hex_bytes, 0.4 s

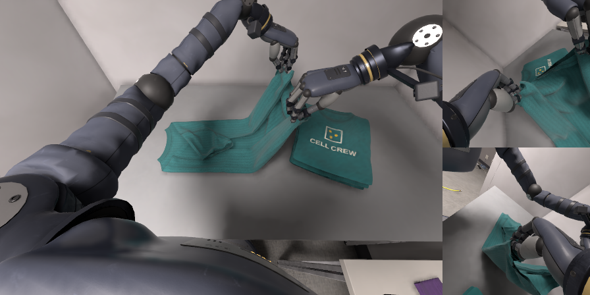R 196 315 296, -18 98 1, -98 -18 4, 0, tips 17 48 121, 23 57 126, 4 55 125, -13 49 121, -27 52 110. L 194 315 500, 22 98 0, -98 22 1, 0, tips 18 -47 121, 20 -59 126, 4 -55 124, -13 -50 121, -27 -52 109. Base. Head 17 57. Camera 601, 0 84 54, 100 0 0

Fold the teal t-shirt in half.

816A8B8426DF7F1837FFF800800800800800800800800800800800800800800800803A767466C17F47F6FFF800800800800800800800800800800800800800800800800800800800800
